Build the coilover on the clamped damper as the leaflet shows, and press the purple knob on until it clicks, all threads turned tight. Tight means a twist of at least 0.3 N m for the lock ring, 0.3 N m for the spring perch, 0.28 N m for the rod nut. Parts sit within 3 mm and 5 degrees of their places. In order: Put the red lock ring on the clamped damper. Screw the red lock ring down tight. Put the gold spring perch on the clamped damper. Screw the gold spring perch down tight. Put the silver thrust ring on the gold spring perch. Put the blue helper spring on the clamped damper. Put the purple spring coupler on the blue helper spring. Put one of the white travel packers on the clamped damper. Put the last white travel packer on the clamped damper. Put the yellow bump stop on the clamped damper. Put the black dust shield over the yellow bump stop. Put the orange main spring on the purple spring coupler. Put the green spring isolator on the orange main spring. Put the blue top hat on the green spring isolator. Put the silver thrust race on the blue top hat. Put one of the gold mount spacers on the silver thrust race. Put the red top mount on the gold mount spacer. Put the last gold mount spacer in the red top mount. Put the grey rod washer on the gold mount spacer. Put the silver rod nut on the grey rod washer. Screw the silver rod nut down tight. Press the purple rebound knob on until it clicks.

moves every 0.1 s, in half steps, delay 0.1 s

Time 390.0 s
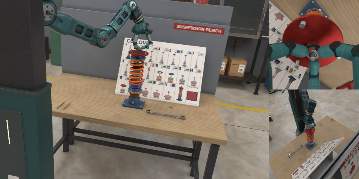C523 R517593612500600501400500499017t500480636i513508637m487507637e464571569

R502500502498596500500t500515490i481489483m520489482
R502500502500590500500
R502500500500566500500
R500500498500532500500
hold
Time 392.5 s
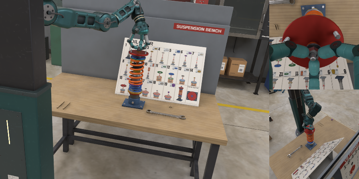C523 R517593612500600500431500572016t500481636i514508636m487507636e466552574

R498500498500432500500t500498500i502501500m498501500
R498502498500410500500t500497500
R500502500500400500500t500499500
R502500498500400498500i502501500m497502500
R500498498500404498500t500502501i500500501m500500501
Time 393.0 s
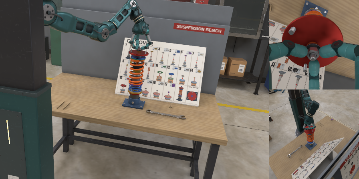C523 R517593612499600500402499521021t500479636i516509636m486508636e464567571

R500500498500434500500t500505501i497498501m504498501
R500500498502476500500t500505501m504498501
R500500500502528500500t500505500i496497500m505497500
R500502502500570502500t500503497i495497496m505497495
R498502502500594502500t500509493i488493490m513492489
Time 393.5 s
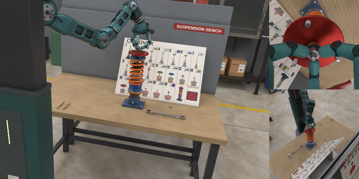C523 R517593612500600501402500482017t500483637i515508637m486508638e465573567

R498502502498600500500t500514489i481489483m519489482
R500500502498594500500t500515489i481489483m520488482
R500500502500590500500
R500500500500568500500t500509494i488493491m512493491
R498500500498530500500t500501499i499499499m501499499
